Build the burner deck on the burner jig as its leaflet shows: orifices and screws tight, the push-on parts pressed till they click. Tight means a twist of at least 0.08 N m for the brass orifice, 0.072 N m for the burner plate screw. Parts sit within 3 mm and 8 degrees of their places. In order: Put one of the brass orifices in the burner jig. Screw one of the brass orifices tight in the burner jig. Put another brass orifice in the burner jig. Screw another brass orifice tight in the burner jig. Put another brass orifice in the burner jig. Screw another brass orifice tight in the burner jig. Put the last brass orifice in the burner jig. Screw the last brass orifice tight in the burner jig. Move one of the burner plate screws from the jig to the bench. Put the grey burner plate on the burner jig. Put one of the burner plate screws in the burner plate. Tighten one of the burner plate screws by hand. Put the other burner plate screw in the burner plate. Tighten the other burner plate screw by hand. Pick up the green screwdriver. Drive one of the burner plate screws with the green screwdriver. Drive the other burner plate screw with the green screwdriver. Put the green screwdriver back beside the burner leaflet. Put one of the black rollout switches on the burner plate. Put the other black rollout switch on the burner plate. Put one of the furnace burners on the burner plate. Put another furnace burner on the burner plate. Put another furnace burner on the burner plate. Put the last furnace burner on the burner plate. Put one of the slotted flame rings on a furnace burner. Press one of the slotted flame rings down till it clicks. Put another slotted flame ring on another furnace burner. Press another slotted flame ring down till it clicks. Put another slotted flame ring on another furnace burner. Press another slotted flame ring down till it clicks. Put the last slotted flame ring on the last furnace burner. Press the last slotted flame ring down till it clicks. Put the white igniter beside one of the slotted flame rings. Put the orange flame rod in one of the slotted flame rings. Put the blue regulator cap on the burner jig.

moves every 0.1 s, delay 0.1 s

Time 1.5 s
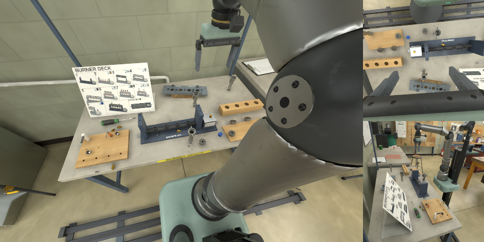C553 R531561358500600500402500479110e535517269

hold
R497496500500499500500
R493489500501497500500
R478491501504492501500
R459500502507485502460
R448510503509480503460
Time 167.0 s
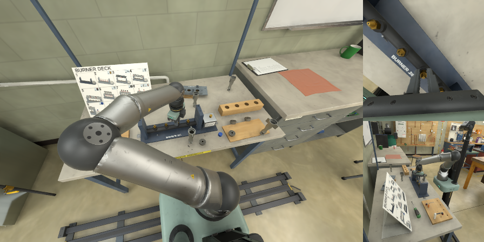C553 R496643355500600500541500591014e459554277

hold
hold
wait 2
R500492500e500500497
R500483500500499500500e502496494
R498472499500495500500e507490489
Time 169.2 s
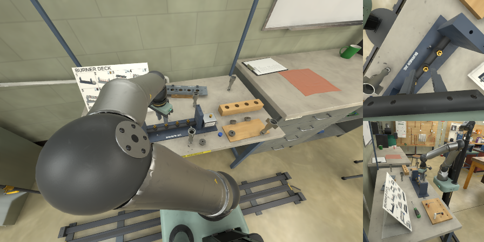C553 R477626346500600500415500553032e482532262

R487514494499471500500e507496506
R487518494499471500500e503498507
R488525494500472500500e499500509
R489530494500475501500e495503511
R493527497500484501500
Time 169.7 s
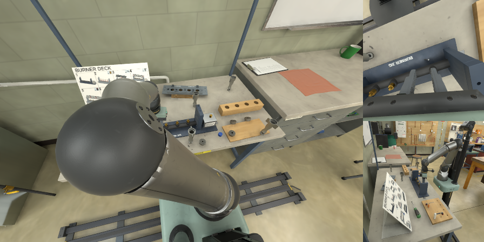C553 R470636342501600500400501499032e485530266

R497519499500493500500
R499510500
hold
hold
hold
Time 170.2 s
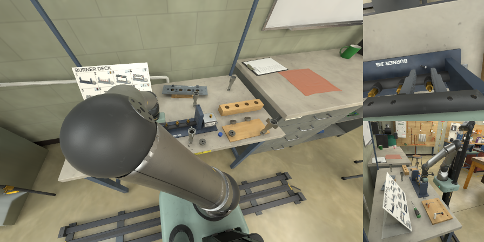C553 R468645341500600500401500484032e482532270

R500506500500498500500
R500512500501497500500
R500519500501496500500
R501523500500495500500
R501520500
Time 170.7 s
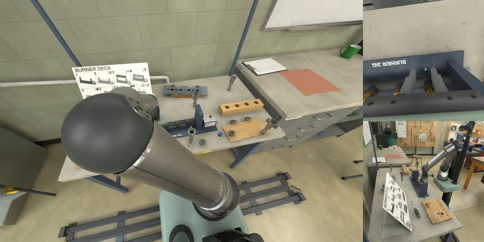C553 R468650341500600501402500480032e480534272

R500512500500499501500
R500505500
R500502500
hold
R500500499500500500468
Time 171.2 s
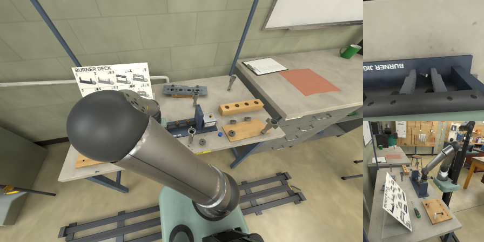C553 R468656341500600500403500477032e478536275

hold
R500500500
hold
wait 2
R500491500
R500480500e507493489
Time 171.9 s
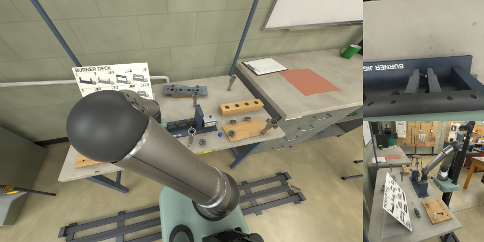C553 R468656341500600500403500477017e478536275

R500465500
R499454500
R500449500
R499449499500498499500e527485484
R495452492500491499500e530486484
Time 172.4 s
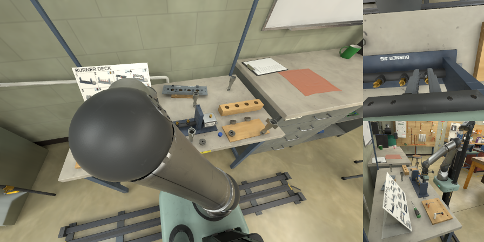C553 R468636341499600501403499477017e489528268

R489459483500483500500e535486487
R483478476500476500500
R480498470499471499500
R478513468499469499500
R479522469500468500500
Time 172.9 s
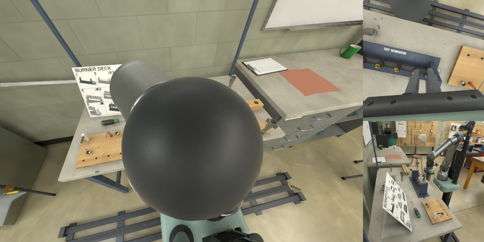C553 R462620331500600500417500444017e505522262

R479531469500468501500
R480538469500470501500e480507494
R482546474500474500500
R486551479500480500500
R492547489500489501500
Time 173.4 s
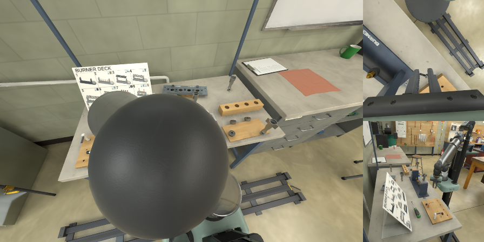C553 R451639314500600500461500408017e497525260

R498538496500496501500
R500526500e480512504
R500516500
R500507499
R500502501
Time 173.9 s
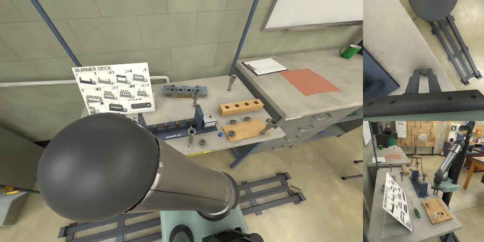C553 R449657311500600500471500404017e484531261

hold
R500500500
R500500500500500500512
hold
R500500500
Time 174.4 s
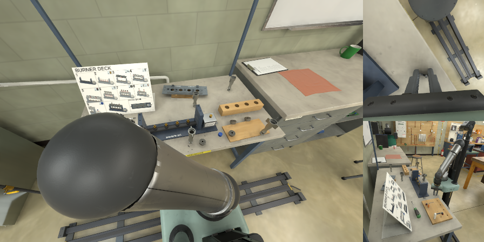C553 R449658311499600500471500404029e483532262

hold
hold
hold
R500491500
R500479500
R500465500
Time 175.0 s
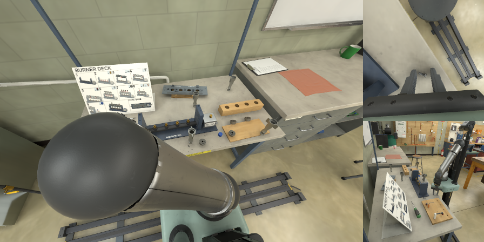C553 R449656311500600500471500404029e485531261

R500454501
R502446505e539483498
R505444511500499500500e540485504
R510447522500498499500
R515452533500498499500
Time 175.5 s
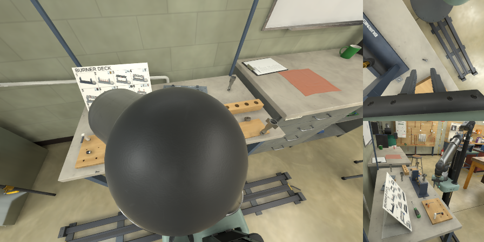C553 R450630314499600500472500404029e504522261

R519461541500498500500
R523469547500498500540
R524476551500497499540
R524483553500497499540e475507510
R525489555500497500540e469510514
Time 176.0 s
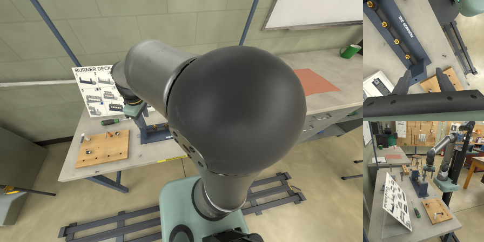C553 R460610337499600500476500403068e511520268

R526493555500497500532
R526497555500497500500
R525500555501497500500
R526502556501497500500
R527505556501497500500e481521544
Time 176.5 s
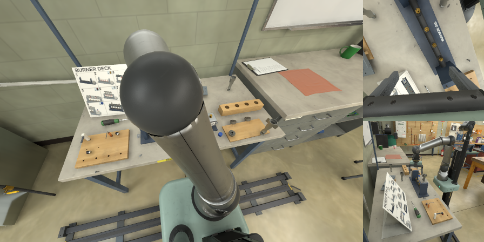C553 R474606367499600499482499402110e496527282

R526508555500497500500
R525510554500497500500
R526511555501497500500
R525513554501497500500
R525516553501497500500e506533550
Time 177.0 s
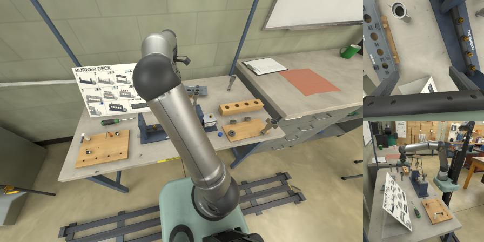C553 R488611398500600499489499401110e490540309

R524519553501498500500
R523522552501498500500
R523525551501497500500
R521529547501497500500
R518532539501498500500
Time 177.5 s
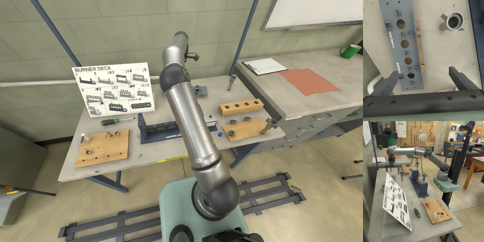C553 R502622428500600499494499400110e498561338

R511528525
R504521513
R499510505
hold
hold
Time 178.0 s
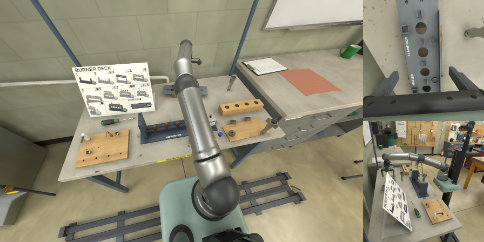C553 R507635440500600499496499400110e507576350

R500500500
hold
R500505500
R500514500
R500525500
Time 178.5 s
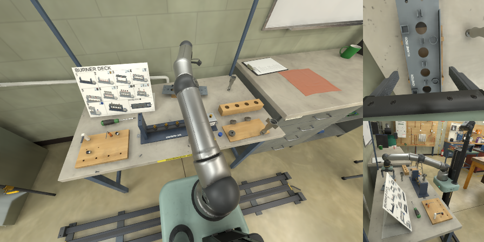C553 R507636440500600500496500400110e506576350

R500535500e491510500
R499534500501499501500e490510501
R500525500
R501513500500500500500
R499505500
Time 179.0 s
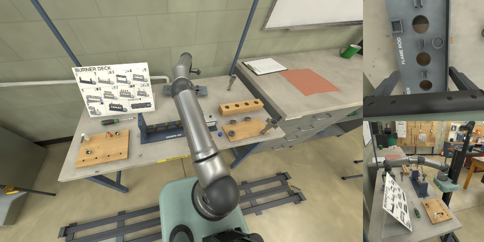C553 R508652440499600501497501400110e503580350

hold
R500500500500500500460
R501500500500500500460
R501500500500500500460
R500500500500500500490
R500500500500500500490
R500500500500500500490
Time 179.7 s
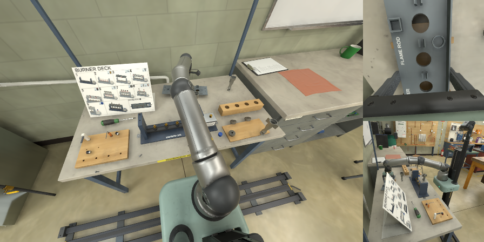C553 R507652440499600500497500400100e503581350

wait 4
R500491500
R500479499
R499461494
R497449486500499500500
R493446475500497500500
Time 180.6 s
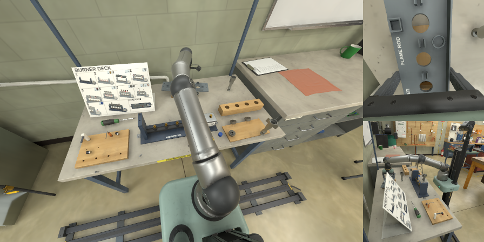C553 R507641438499600500497500400100e503577348

R491450465500497499500e483455467
R490456458500497500500e481454459
R489461453499496500500
R488466449499496500500
R487471446500496500500
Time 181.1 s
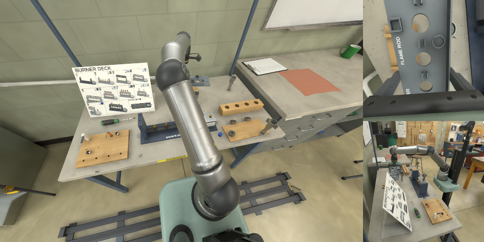C553 R502617416499600501504501400100e496552329

R487476444500495500500e497462446
R486480443499495499500
R485484441499495499500
R486487441499495500500
R486492440499495500500
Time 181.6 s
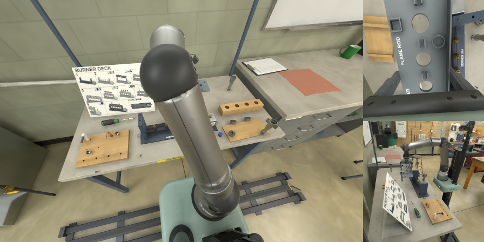C553 R495606385500600501513501401100e497531299

R486499441499495500500e534478454
R487509444499495500500e536483464
R488518452499496500500
R492520469
R496518486500499500500
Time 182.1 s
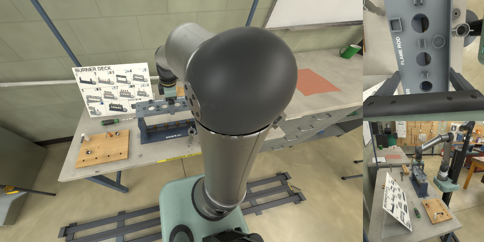C553 R488611356500600500521500402100e516519277

R499510496500499500500
hold
R500498500
hold
R499500500
R499504500
